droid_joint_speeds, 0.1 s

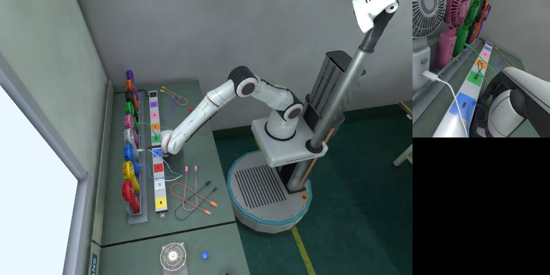R joints -7 44 89 151 -71 -23, 701 -82 17, 15 -8 -99, -12 -99 6, 1, tips 24 50 154, 26 81 156, 9 62 97, -14 58 86, -30 57 78. Torso joints 480. Base. Camera 669 787 1137, -15 -62 -77, -97 24 -1

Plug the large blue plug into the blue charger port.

[0.00, -0.07, 0.03, 0.03, -0.03, -0.02, 1.00, 0.000, 0.000, 0.000, 0.000, 0.000, 0.000, 0.000, 0.000, 0.000, 0.000, 0.000, 0.000, 0.000, 0.000, 0.000, 0.000, 0.000, 0.000, 0.00]
